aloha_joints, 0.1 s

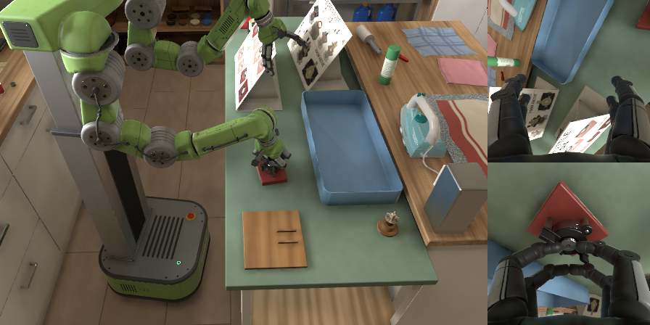R joints -12 -12 58 64 157 118 4, 527 -27 53, 18 33 -93, -89 46 -1, 18, tips 18 -17 130, 18 17 130, -18 7 127, -18 -7 127. L joints 6 -15 84 76 116 153 143, 537 244 289, 50 5 -87, -72 -53 -45, 126, tips 18 74 147, 18 -74 147, -18 -74 147, -18 74 147. Torso joints 682. Camera 535 -984 1026, -8 69 -72, 99 12 0
[0.099, -0.258, 1.459, 1.327, 2.020, 2.667, 2.490, 1.00, 0.018, 0.074, 0.147, 0.018, -0.074, 0.147, -0.018, -0.074, 0.147, -0.018, 0.074, 0.147, -0.215, -0.201, 1.007, 1.124, 2.738, 2.053, 0.063, 0.14, 0.018, -0.017, 0.130, 0.018, 0.017, 0.130, -0.018, 0.007, 0.127, -0.018, -0.007, 0.127, 0.682]

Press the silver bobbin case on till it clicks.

[0.099, -0.262, 1.464, 1.327, 2.017, 2.670, 2.487, 1.00, 0.018, 0.074, 0.147, 0.018, -0.074, 0.147, -0.018, -0.074, 0.147, -0.018, 0.074, 0.147, -0.213, -0.208, 1.012, 1.131, 2.738, 2.060, 0.060, 0.02, 0.018, -0.011, 0.128, 0.018, 0.008, 0.127, -0.018, 0.007, 0.128, -0.018, -0.008, 0.128, 0.682]
